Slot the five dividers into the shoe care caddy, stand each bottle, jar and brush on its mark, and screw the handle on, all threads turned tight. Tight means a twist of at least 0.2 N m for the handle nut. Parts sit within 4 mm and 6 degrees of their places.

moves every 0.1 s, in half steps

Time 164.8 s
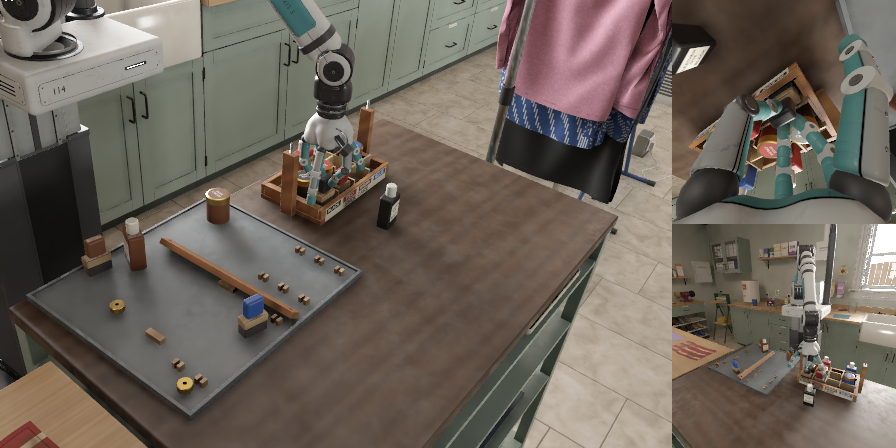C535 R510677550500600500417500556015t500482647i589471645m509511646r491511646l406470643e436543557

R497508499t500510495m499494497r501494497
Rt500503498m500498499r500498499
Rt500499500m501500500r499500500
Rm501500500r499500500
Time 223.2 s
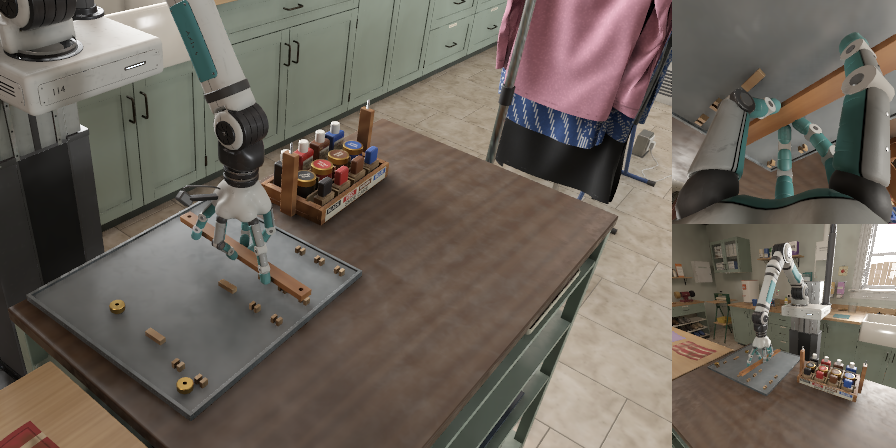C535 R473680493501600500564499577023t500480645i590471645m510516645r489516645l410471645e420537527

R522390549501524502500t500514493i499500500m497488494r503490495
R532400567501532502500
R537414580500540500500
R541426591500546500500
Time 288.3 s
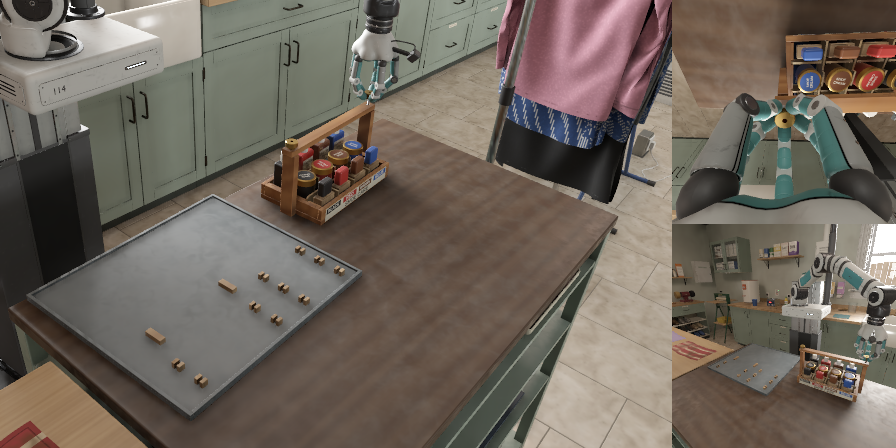C535 R533651609499600500400499500020t500483646i517495647m511515646r490515646l484495646e440553583

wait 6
R496502502
R496506502502500499500
R496508502
R496508500
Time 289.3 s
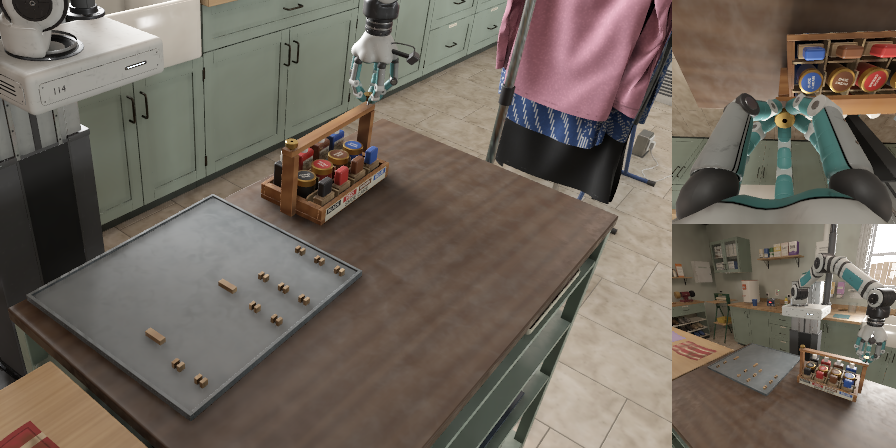C535 R533653609500600500400500500020t500483646i517495647m511515646r490515646l484495646e441553584

R496508500
R496506500
R496504500
hold
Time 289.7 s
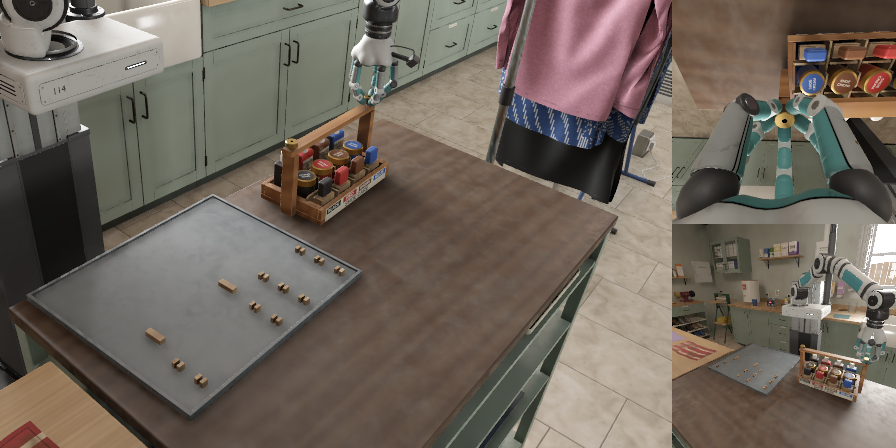C535 R533654609500600500400500500020t500483646i516495646m511515646r490515646l484495646e441554584

hold
R496500500500542500500
R496500500500586500500
R496500500500604500500
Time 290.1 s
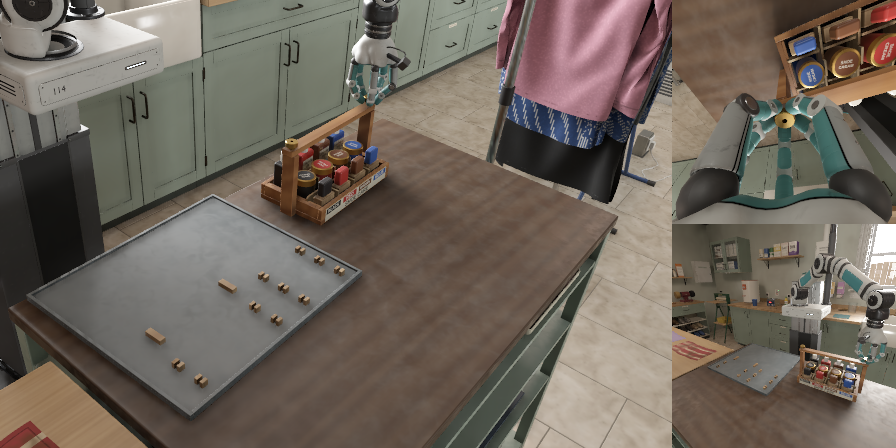C535 R533654609500600500408500539020t500483646i516494646m511515646r490515646l484495646e441554584

R496500500500606500500i485507491r507486492l514504492
R496500500500606500500
R496500500500606500500
R496500500500604500500
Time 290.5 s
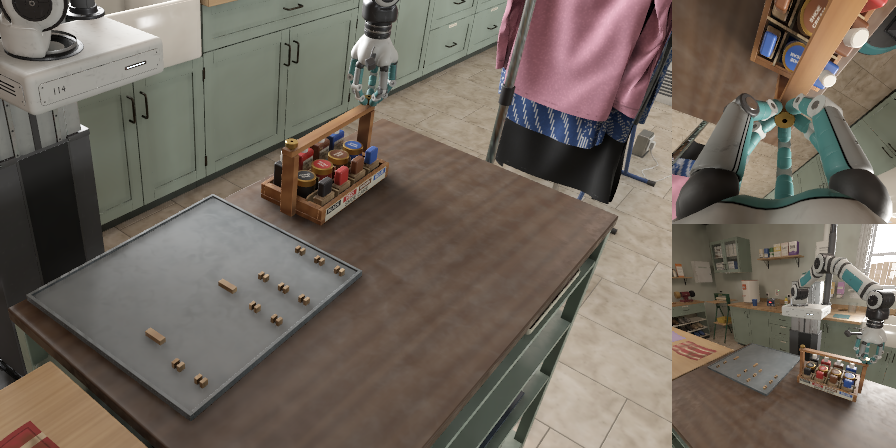C535 R533654609501600500463500593020t500483646i516495646m511515646r490515646l484495646e441553584

R496500502500604500500
R496500502500606500500
R496500502500606500500
R496500502500606500500
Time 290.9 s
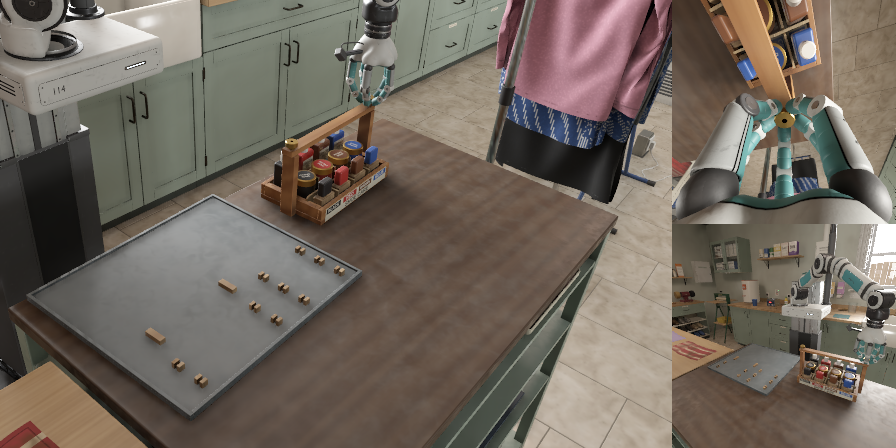C535 R533654609500600499530501595020t500483646i516495647m511515646r490515646l484494646e441554584

R496500502500606500500
R496500502502604499500
R496500502502604499500
R498500501500606500500
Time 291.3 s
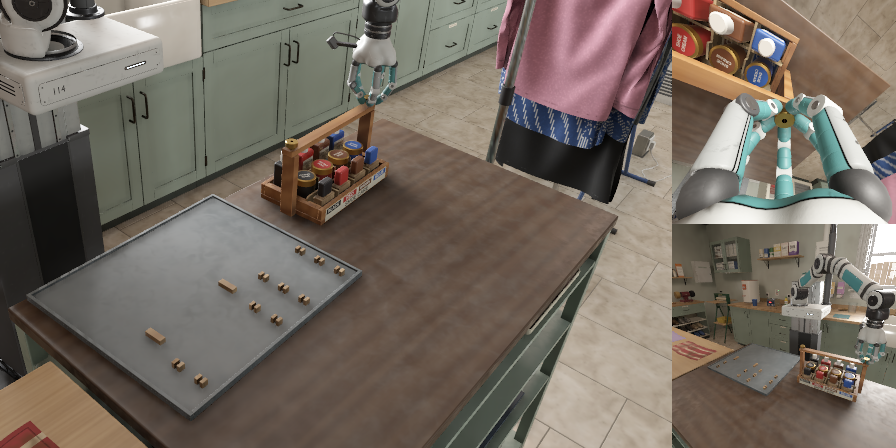C535 R533654609500600500593500537020t500483646i516495646m511515646r489515646l484494646e441554584

R498500501500606500500
R498500501499606498500
R498500501499606498500
R498500501500604500500
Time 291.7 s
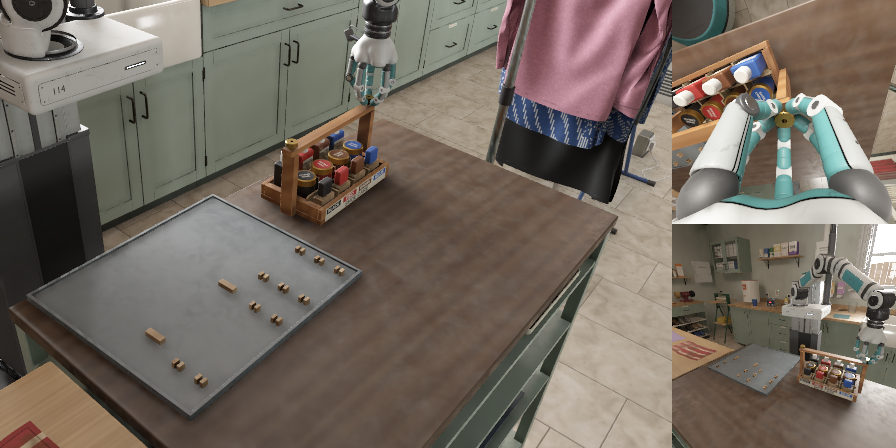C535 R533654609499600499592500460020t500483646i516495646m511515646r489515646l484494646e441554584

R498500501500604500500
R498500501499606498500
R497500499499606498500
R497500499501604497500
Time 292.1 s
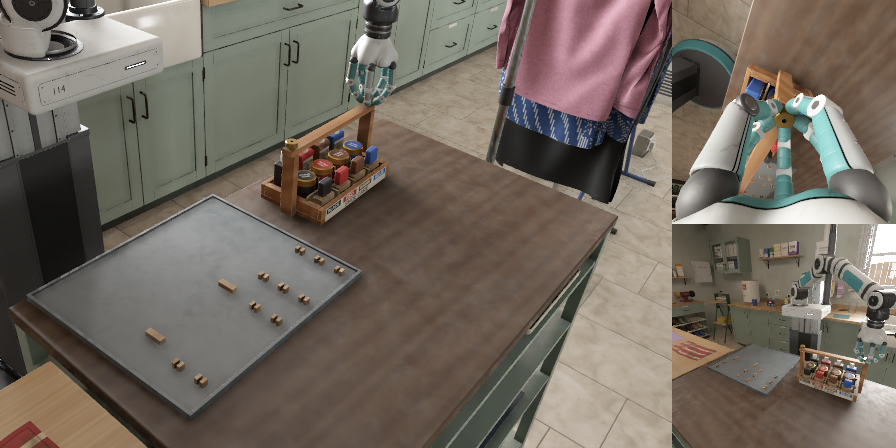C535 R533654609499600500536500407020t500483646i516495646m511515646r489515646l484494646e441554584

R497500499500604500500
R497500499500606500500
R497500499500604500500
R497500499499604498500
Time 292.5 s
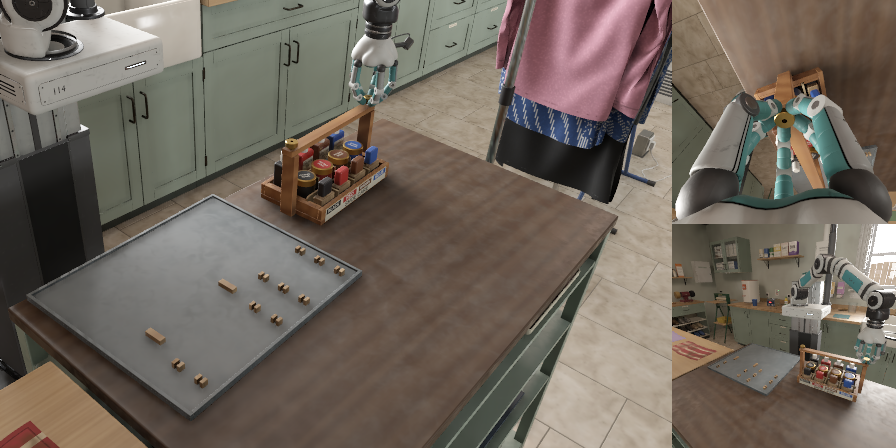C535 R533654609499600501460500409020t500483646i516495646m511515646r489515646l484494646e441554584

R497500499499604498500
R496500500500604500500t500510495i485506491m494488493r507487493
R496500500500580500500t500505498i493503496m497494497r503494497l507502497
R496500500500544500500t500500499i499500500m499500500r499500500l499500500
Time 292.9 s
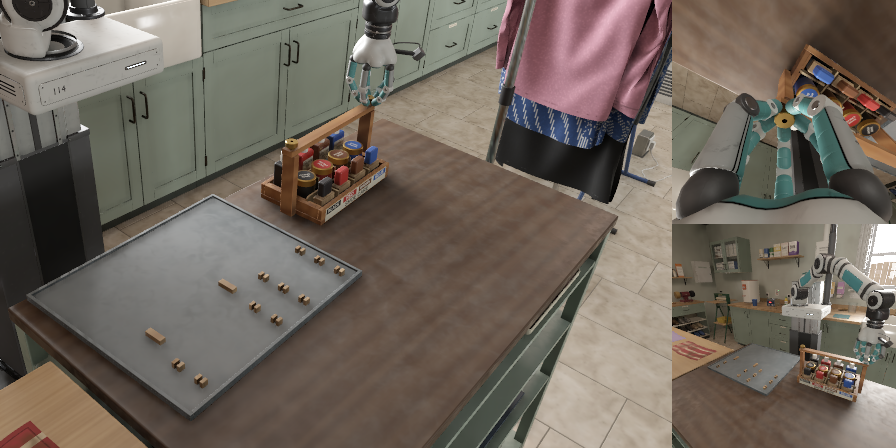C535 R533654609500600500412500452021t500482647i517494647m511516646r489515647l484494647e441554584

R496500500500518500500t500499500i501500500m500501500
Rr499500500
Rt500499500m501500500r499500500l499500500
Rt500499500i501500500m501501500r499501500l499499500
Rt500496499i504499499m503503499r497504499l496498499
